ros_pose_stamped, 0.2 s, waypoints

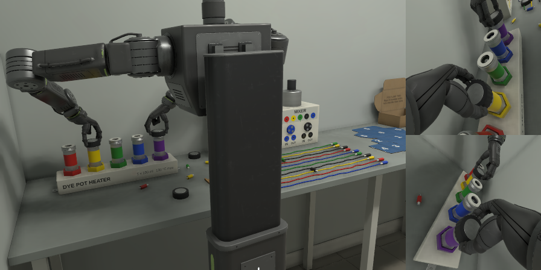R 484 59 178, 0 0 -100, 29 96 0, 52, tips 13 7 104, 20 71 105, 5 72 105, -9 34 48, -18 34 44. L 496 323 176, 0 0 -100, -65 76 0, 52, tips 13 -7 105, 20 -72 106, 4 -72 105, -8 -34 48, -18 -34 44. Base. Camera -825 452 528, 88 -40 -27, -43 -90 -4
right_pose: {position: {x: 0.4836, y: 0.0590, z: 0.1779}, orientation: {x: -0.149, y: -0.989, z: 0.001, w: 0.000}}
right_gripper: {position: 0.0524}
right_thumb: {thumb_x: 0.0128, thumb_y: 0.0066, thumb_z: 0.1044}
right_index: {index_x: 0.0197, index_y: 0.0713, index_z: 0.1051}
right_middle: {middle_x: 0.0049, middle_y: 0.0717, middle_z: 0.1051}
right_ring: {ring_x: -0.0086, ring_y: 0.0344, ring_z: 0.0476}
right_little: {little_x: -0.0179, little_y: 0.0342, little_z: 0.0435}
left_pose: {position: {x: 0.4958, y: 0.3232, z: 0.1763}, orientation: {x: 0.344, y: -0.939, z: 0.000, w: 0.001}}
left_gripper: {position: 0.0523}
left_thumb: {thumb_x: 0.0130, thumb_y: -0.0071, thumb_z: 0.1046}
left_index: {index_x: 0.0197, index_y: -0.0720, index_z: 0.1055}
left_middle: {middle_x: 0.0044, middle_y: -0.0720, middle_z: 0.1051}
left_ring: {ring_x: -0.0079, ring_y: -0.0342, ring_z: 0.0485}
left_little: {little_x: -0.0179, little_y: -0.0340, little_z: 0.0437}
base: {forward: 0.0000, left: 0.0000, turn_left: 0.000}

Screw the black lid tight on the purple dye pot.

right_pose: {position: {x: 0.4788, y: 0.0602, z: 0.1774}, orientation: {x: -0.196, y: -0.981, z: 0.005, w: 0.006}}
right_gripper: {position: 0.0375}
right_thumb: {thumb_x: 0.0143, thumb_y: 0.0252, thumb_z: 0.1024}
right_index: {index_x: 0.0188, index_y: 0.0617, index_z: 0.1045}
right_middle: {middle_x: 0.0059, middle_y: 0.0617, middle_z: 0.1041}
right_ring: {ring_x: -0.0088, ring_y: 0.0346, ring_z: 0.0473}
right_little: {little_x: -0.0179, little_y: 0.0352, little_z: 0.0425}
left_pose: {position: {x: 0.4952, y: 0.3233, z: 0.1763}, orientation: {x: 0.319, y: -0.948, z: 0.001, w: 0.001}}
left_gripper: {position: 0.0373}
left_thumb: {thumb_x: 0.0120, thumb_y: -0.0252, thumb_z: 0.1027}
left_index: {index_x: 0.0197, index_y: -0.0618, index_z: 0.1046}
left_middle: {middle_x: 0.0049, middle_y: -0.0614, middle_z: 0.1031}
left_ring: {ring_x: -0.0089, ring_y: -0.0351, ring_z: 0.0475}
left_little: {little_x: -0.0179, little_y: -0.0350, little_z: 0.0427}
